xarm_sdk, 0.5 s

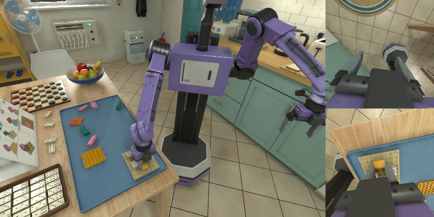R 585 -197 48, -1 0 -100, 65 -76 0, 30. L 443 407 240, 0 0 -100, 0 -100 0, 94. Base. Camera 1012 -56 720, -78 -12 -62, -18 98 3
right.set_servo_cartesian([584.9, -196.5, 47.8, -179.9, 0.3, 40.6])
right.set_gripper_position(275)
left.set_servo_cartesian([442.6, 407.1, 240.3, 180.0, -0.1, 0.0])
left.set_gripper_position(850)
base.move(0.0, 0.0, 0.0)

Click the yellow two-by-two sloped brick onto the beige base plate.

right.set_servo_cartesian([583.8, -196.8, 30.8, -179.9, 0.3, 40.6])
right.set_gripper_position(176)
left.set_servo_cartesian([442.5, 407.0, 240.4, 180.0, -0.1, 0.0])
